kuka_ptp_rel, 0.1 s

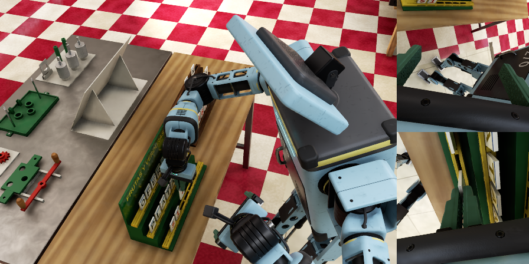R joints 81 29 -77 103 -110 96 9, 434 -104 120, -1 0 -100, 89 -47 -1, 4. L joints 94 76 -51 129 -50 75 -169, 321 211 413, 3 -70 -71, -74 -49 46, 110. Torso joints 488. Base. Camera 448 701 1253, -7 -68 -73, -99 16 -4

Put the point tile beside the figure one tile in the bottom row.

R: PTP_REL {A1 -0.55, A2 -0.68, A3 -0.52, A4 -1.09, A5 -0.75, A6 -0.78, A7 -0.24}
R: GRIP(0.0)
L: PTP_REL {A1 -0.03, A2 0.02, A3 -0.01, A4 -0.04, A5 0.01, A6 0.01, A7 -0.06}
